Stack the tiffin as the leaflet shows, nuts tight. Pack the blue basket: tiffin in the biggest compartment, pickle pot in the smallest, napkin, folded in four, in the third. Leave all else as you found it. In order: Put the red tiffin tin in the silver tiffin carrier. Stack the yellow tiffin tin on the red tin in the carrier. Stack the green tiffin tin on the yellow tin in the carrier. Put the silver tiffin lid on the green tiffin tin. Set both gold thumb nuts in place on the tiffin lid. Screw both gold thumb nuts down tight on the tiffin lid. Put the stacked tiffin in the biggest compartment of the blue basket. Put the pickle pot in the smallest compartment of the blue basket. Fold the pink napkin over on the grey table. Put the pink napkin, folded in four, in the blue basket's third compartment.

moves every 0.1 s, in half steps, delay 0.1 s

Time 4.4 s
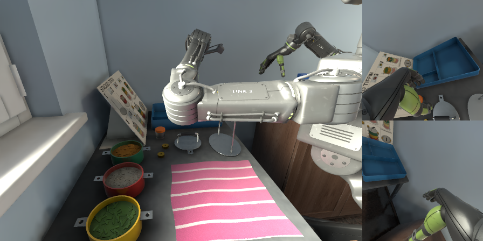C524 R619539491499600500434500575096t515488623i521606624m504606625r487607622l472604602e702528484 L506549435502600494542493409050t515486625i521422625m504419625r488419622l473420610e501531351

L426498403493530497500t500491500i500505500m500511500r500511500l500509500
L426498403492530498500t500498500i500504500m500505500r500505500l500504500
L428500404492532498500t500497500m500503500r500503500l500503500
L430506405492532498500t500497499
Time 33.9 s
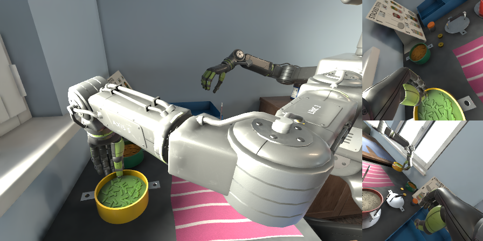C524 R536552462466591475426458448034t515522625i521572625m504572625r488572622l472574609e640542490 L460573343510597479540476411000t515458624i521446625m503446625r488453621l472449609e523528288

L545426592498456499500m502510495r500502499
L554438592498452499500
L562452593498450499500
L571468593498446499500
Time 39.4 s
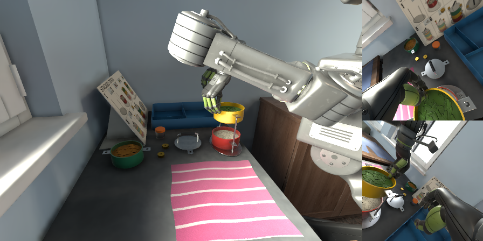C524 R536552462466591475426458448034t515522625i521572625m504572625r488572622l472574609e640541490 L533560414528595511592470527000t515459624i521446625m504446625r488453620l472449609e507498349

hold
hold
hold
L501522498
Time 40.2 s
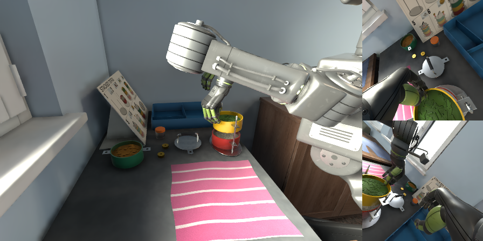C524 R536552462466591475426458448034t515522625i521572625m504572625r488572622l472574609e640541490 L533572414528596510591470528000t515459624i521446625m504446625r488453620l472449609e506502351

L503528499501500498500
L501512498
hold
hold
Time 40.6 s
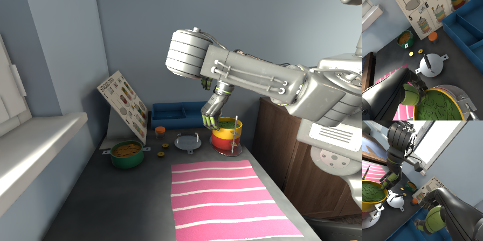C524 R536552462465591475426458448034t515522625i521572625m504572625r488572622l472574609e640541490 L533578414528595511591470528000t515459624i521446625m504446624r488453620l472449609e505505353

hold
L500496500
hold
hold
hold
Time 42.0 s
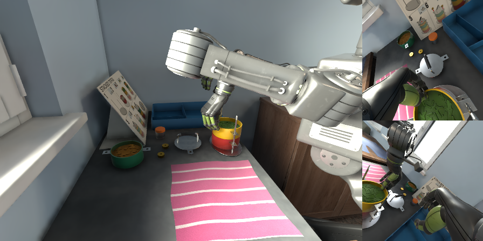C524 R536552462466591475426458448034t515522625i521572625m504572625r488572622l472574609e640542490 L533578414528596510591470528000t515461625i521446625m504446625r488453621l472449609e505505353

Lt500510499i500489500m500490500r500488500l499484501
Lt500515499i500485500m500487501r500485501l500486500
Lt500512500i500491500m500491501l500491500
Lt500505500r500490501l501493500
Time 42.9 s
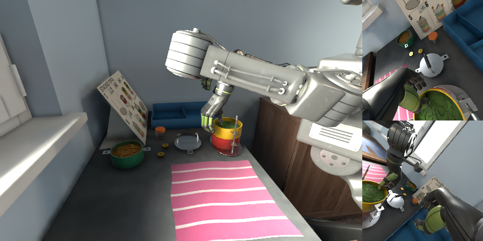C524 R536552462466591475426458448034t515522625i521572625m504572625r488572622l472574609e640542490 L533578414528595510591470528027t515474624i521432625m504432625r487432622l472429610e505506353

hold
L503484499
L503460499
L482448492500494500500
L447452475499484502500
L418468464499474502500
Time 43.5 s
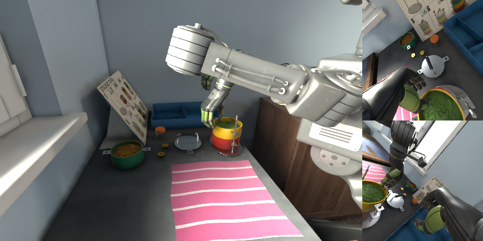C524 R536552463466591475426458448034t515522625i521572625m504572625r488572622l472574609e640542490 L531571413528595511591470529027t515475624i521432625m504432625r487432622l472429610e505503350

L401490456499470502500
L396508453497468501500e498520439
L396514453496466503500e500518449
L397512456498466504500e501520456
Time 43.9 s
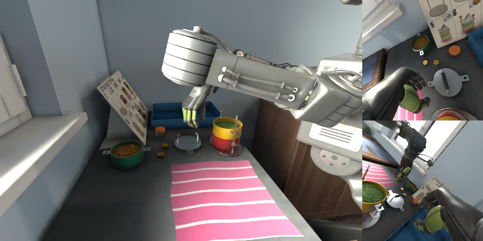C524 R536552462466591475426458448034t515522625i521572625m504572625r488572622l472574609e640542490 L511569404525596515583471548027t515475624i521432625m504432625r487432622l472429610e504506336

L397510456498466504500e501520465
L398510454496468503500e500516476
L396512453496468503500e500516482
L395512455499466502500e498512495
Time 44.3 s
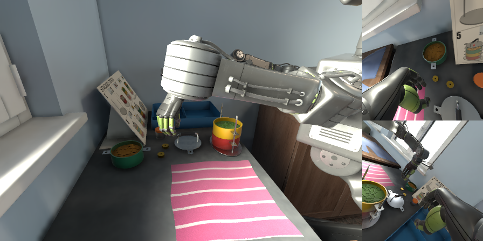C524 R536552462466591475426458448034t515522625i521572625m504572625r488572622l472574609e640542490 L488572395519596519569473567027t515475624i521432625m504432625r487432622l472429610e504510328

L397512456499466502500
L399510457496468503500
L399512457496468503500
L406510460498470504500
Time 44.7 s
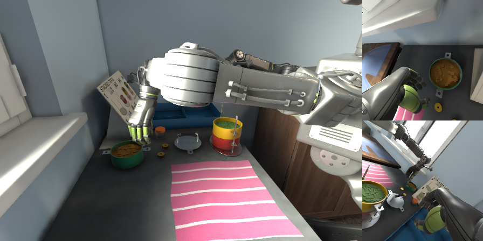C524 R536552462466591475426458448034t515522625i521572625m504572625r488572622l472574609e640542490 L464575385514597522550474583027t515475624i521432625m504432625r487432622l472429610e504513328

L420510467498474504500
L440514476499480502500
L466518488499488502500e495508529
L485516495499494502500e498502519
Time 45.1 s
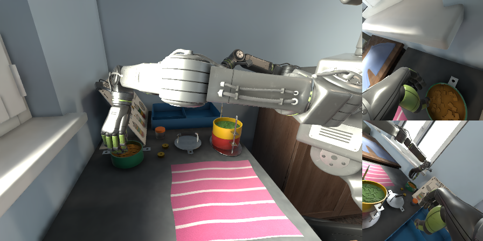C524 R536552462466591475426458448034t515522625i521572625m504572625r488572622l472574609e640542490 L446578377509597523533476591027t515475624i521432625m504432625r487432622l472429610e502516334

hold
hold
hold
hold
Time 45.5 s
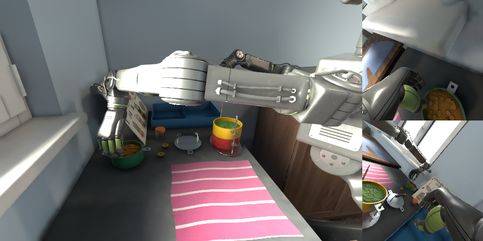C524 R536552462466591475426458448034t515522625i521572625m504572625r488572622l472574609e640541490 L444581376508597522530476592027t515475624i521432625m504432625r487432622l472429610e502516336

hold
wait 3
L496520500502504501500t500496500i500504500m500505500r500505500l500505500
L490542502502506501500
L493546501t500496500i500504500m500505500r500505500l500505500
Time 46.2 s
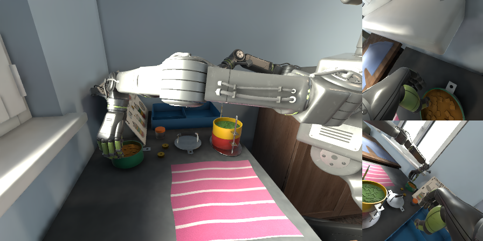C524 R536552462466591475426458448034t515522625i521572625m504572625r488572622l472574609e640541490 L443584377508597523532476591023t515473624i521434625m504435626r487435622l472432610e502517336

L499536502t500496500i500505500m500506500r500505500l500506500
L503518499m500505500r500505500l500506500
L503502499t500497500i500505500m500506500r500506500l500506500
Lt500496500i500505500m500506500r500506500l500506500
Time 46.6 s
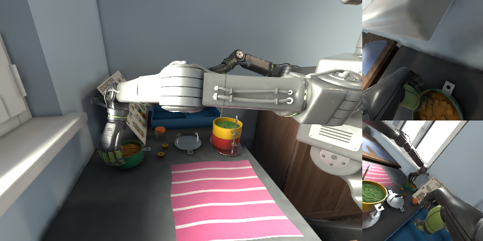C524 R535552462466591475426458448034t515522625i521572625m504572625r488572622l472574609e640541490 L442591377508597523533476591012t515468624i521440625m504442626r487441622l472439610e501520338

Lt500496500i500505500m500506500r500506500l500506500
Lt500496500i500505500m500501499r500505500l501505499
Lt500496500i500505500m500500499
Lt500496500i500505500
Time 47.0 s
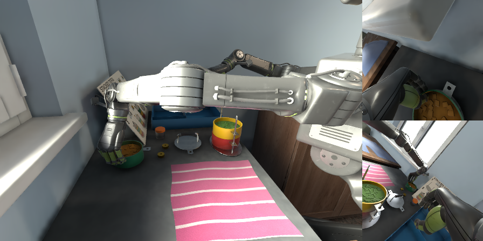C524 R536552462466591475426458448034t515522625i521572625m504572625r488572622l472574609e640541490 L442591377508597523533476591003t515464624i521446626m504446626r487448622l472446609e501520338

Li500501500
Lt501485494i499509496m500504498r500503500l500503500
Lt504470486i498516492m501508496
L503498499t506461476i497523487m501511494
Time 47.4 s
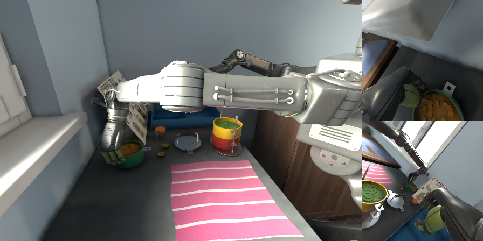C524 R536552462466591475426458448034t515522625i521572625m504572625r488572622l472574609e640541490 L442590377508597523533476591000t515461624i522448626m504446625r487450622l473448609e501520338

Lt506463478
Lt506463478i497523488m500511495r501507497l500501500
hold
L503494499m501511495
L503474499i497524488r501503498
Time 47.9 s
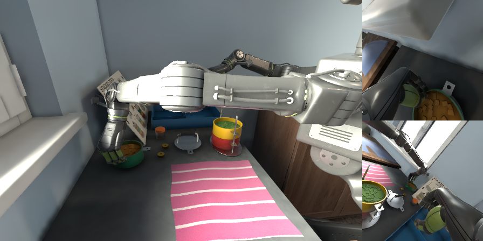C524 R536552462466591475426458448034t515522625i521572625m504572625r488572622l472574609e640541490 L442591377508597523533476591000t515460623i522448625m503448624r487453621l473450609e501520338

L505450503500502500500
L521424512502510501500
L541408521502520501500e507462475
L561404531500532500500i498525486e512458470
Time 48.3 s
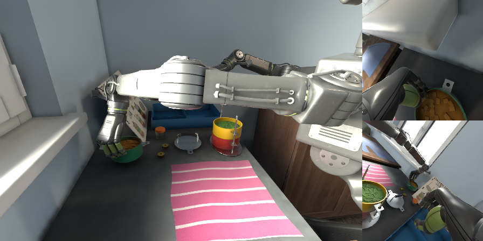C524 R535552462466591475426458448034t515522625i521572625m504572625r488572622l472574609e640541490 L443582378509597522536476590000t516460624i521447626m504448625r488455620l473451609e502517336

L576410540501540498500e511466472
L586418547501546498500t504463478r500500501e511470476
L593426550501548498500e510472483
L599442553501552498500e509476491
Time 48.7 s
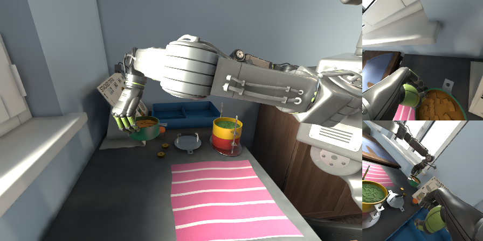C524 R536552462466591475426458448034t515522625i521572625m504572625r488572622l472574609e640541490 L459564386514597519560476577000t516460624i521448625m504448625r488455620l473451609e504509329

L602458555503554499500e505482498
L604476556501554498500e504484506
L605488558501554498500e501486516
L605492558501554498500e500488524
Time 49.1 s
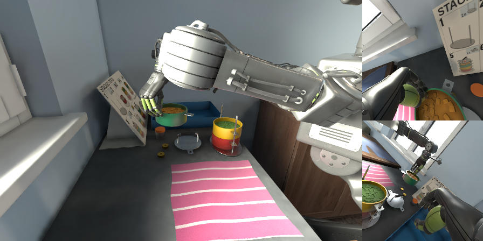C524 R536552462466591475426458448034t515522625i521572625m504572625r488572622l472574609e640542490 L480555397520597512585477548000t516460623i521448625m504448625r488454621l473451609e506505329

L605492558502554496500e501484531
L602488555502552496500e503480537
L597482552501550498500e504478539
L584480546501544498500e504480539
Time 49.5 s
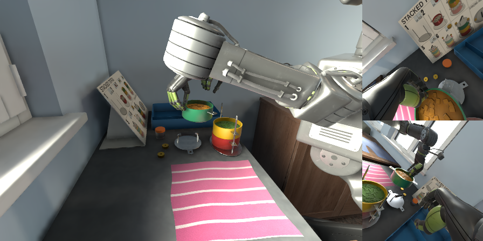C524 R536552462466591475426458448034t515522625i521572625m504572625r488572622l472574609e640542490 L503554409523597503597477511000t516460623i521448625m504448625r488455621l473451609e506501335

L574480541501538498500e505482537
L560484532501530498500e505486531
L548488525501524498500e505490527
L536492517501518498500e504494520
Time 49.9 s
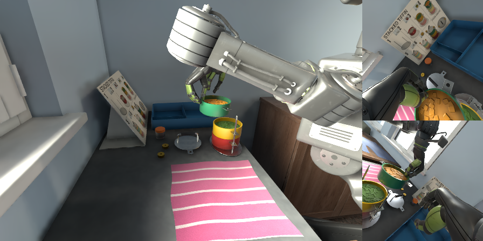C524 R536552462466591475426458448034t515522625i521572625m504572625r488572622l472574609e640542490 L519551418523597496596477483000t516460623i521448625m504448625r488454621l473451609e507497343

L527496513499514497500e502496514
L520498509499510497500e501498512
L518500508501508498500e499500511
L513508506501506498500e498502508
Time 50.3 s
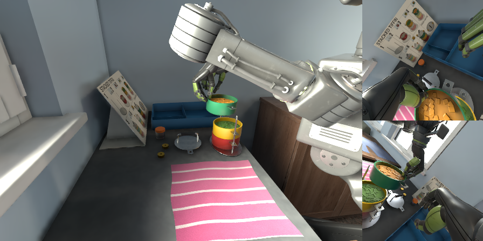C524 R536552462466591475426458448034t515522625i521572625m504572625r488572622l472574609e640542490 L525550421523597493593476472000t516460623i521448625m504448625r488454621l473451609e508495347

L507512503
L504516500
L503514499
L501508498
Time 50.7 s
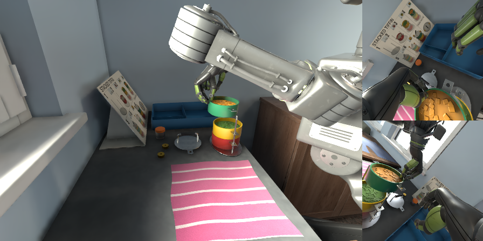C524 R536552462466591475426458448034t515522625i521572625m504572625r488572622l472574609e640541490 L526553422523597492592476470000t516460623i521448625m504448625r488454621l473451609e508496348

hold
hold
Lt504463478m501511494r500499500
hold
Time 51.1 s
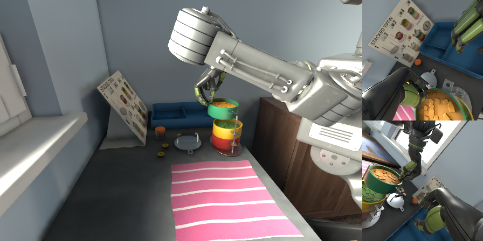C524 R536552462466591475426458448034t515522625i521572625m504572625r488572622l472574609e640541490 L526555422523597493592476470000t516460623i521448625m504448625r488454621l473451609e507497348

hold
hold
L513500501499504497500i498524487r501504498
L521504503497508496500
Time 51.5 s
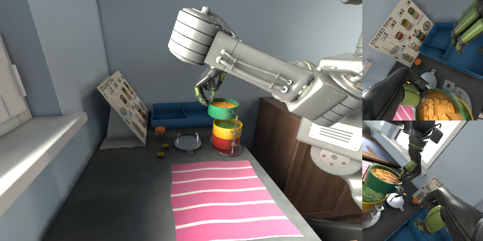C524 R536552462466591475426458448034t515522625i521572625m504572625r488572622l472574609e640541490 L526555422523597493592476470000t516460624i521448625m505447625r488453621l473451609e507497348

L526506506495510496500
L526506506495510496500
L521504503497508496500
L515502501
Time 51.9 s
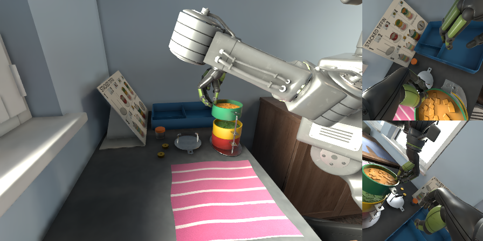C524 R536552463466591475426458448034t515522625i521572625m504572625r488572622l472574609e640541490 L531557423524596489590473464000t516460624i521448625m505448625r488455621l473451609e507497351

L511500501499502497500
hold
hold
hold
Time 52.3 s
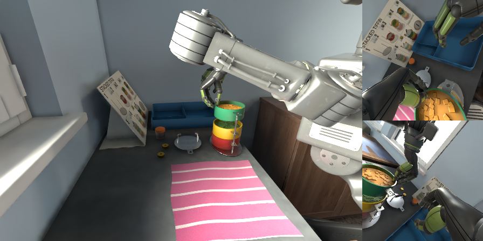C524 R536552462466591475426458448034t515522625i521572625m504572625r488572622l472574609e640541490 L533558424525596487588472462000t516460624i521448625m505448625r488455621l473451609e507497352

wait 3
L501500498500500500500
L499506497
L501510498500498500500
L501508498
